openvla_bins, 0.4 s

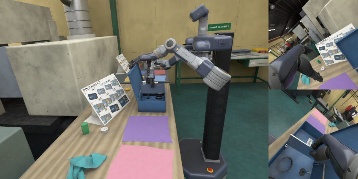R 161 -30 1346, 8 95 30, -16 31 -94, 0, tips 15 40 124, 23 51 125, 6 51 125, -10 42 56, -22 42 51. L 36 -120 968, -35 85 39, 92 39 -2, 96, tips 15 12 123, 21 -106 124, 4 -106 125, -13 -107 122, -28 -104 102. Base. Camera 603, -8 -93 -35

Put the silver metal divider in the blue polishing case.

128 136 131 128 128 128 0 128 128 128 128 128 128 128 128 128 128 128 128 128 128 128 128 128 128 128 128 128 255 128 128 128 128 128 128 128 128 128 128 128 128 128 128 128 128 128 128
